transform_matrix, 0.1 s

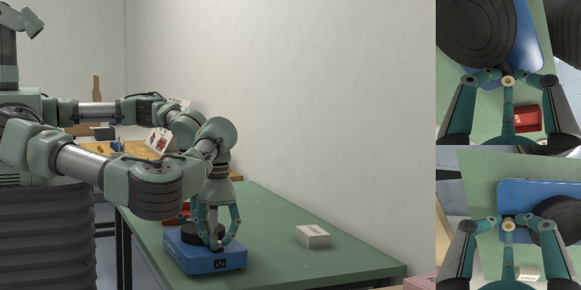R 470 -266 75, 0 0 -100, 41 91 0, 28, tips 0 -22 147, 19 11 147, -19 11 147. L 459 -83 74, 0 0 -100, -100 -10 0, 27, tips 0 21 146, 19 -11 146, -19 -11 147. Base. Camera 114 -1424 489, 29 94 -16, 96 -30 0
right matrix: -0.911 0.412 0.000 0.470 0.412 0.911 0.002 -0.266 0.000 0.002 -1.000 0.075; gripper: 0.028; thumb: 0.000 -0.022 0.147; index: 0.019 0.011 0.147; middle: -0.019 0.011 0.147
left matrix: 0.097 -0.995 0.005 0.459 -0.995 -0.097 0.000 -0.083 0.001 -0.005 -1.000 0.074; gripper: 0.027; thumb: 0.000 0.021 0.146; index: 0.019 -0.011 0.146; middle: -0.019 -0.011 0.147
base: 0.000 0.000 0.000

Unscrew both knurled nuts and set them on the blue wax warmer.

right matrix: -0.927 0.374 -0.001 0.470 0.374 0.927 0.003 -0.266 0.002 0.002 -1.000 0.076; gripper: 0.020; thumb: 0.000 -0.017 0.147; index: 0.014 0.008 0.147; middle: -0.016 0.010 0.147
left matrix: 0.138 -0.990 -0.002 0.460 -0.990 -0.138 0.008 -0.083 -0.008 0.001 -1.000 0.076; gripper: 0.019; thumb: 0.000 0.017 0.146; index: 0.015 -0.009 0.146; middle: -0.014 -0.008 0.147
